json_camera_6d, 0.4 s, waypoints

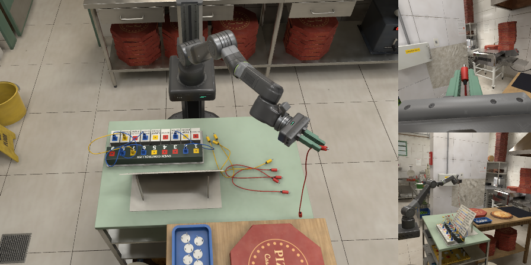R 384 41 1153, 73 54 -42, -68 60 -42, 14. Base. Camera 1536, -1 -58 -81
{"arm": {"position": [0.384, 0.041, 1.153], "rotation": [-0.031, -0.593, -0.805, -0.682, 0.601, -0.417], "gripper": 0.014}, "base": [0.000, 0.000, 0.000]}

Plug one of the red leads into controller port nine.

{"arm": {"position": [0.347, 0.061, 1.171], "rotation": [-0.016, -0.579, -0.815, -0.672, 0.610, -0.420], "gripper": 0.000}, "base": [0.000, 0.000, 0.000]}
